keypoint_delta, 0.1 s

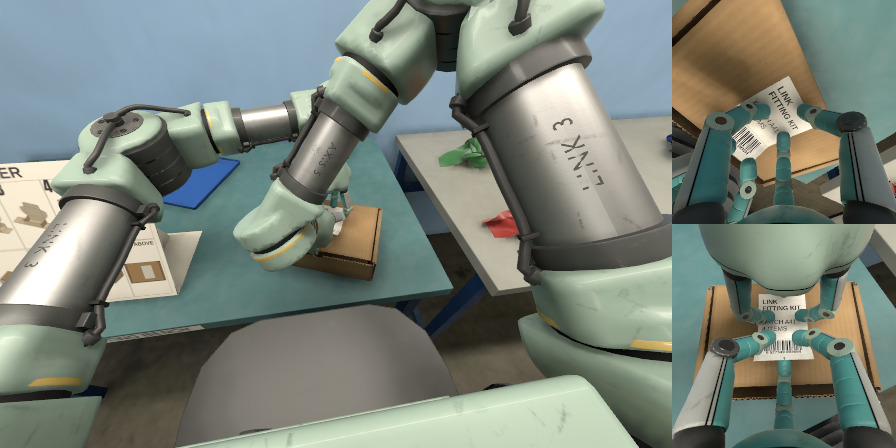R -29 374 336, 18 70 69, 75 36 -56, 27, tips 0 -19 147, 16 10 147, -23 14 146. L -12 396 400, 0 100 1, 22 -1 98, 36, tips 0 25 146, 22 -13 147, -22 -14 147. Base. Head -8 48. Camera 490, 0 75 67, 100 0 0

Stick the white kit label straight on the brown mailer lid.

R500500499502501498496498503t500500500i500501500m501498499 L499507500501501505499501491t500502501i502498502m496499501 B500500500
